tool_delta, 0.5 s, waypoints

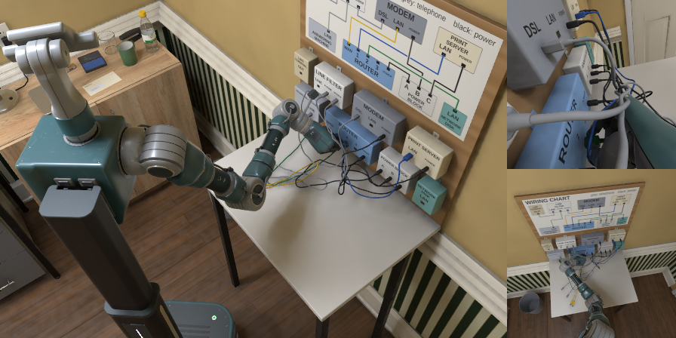R 212 1130 1060, 70 63 34, 38 7 -92, 0, tips 7 43 120, 15 64 126, 7 45 63, -11 42 56, -22 41 51. Base. Camera 1248, -6 76 65, 100 8 0

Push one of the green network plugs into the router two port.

R499504499501501499500t509506498i504482493m500499504r500499503l500499502 B500500501
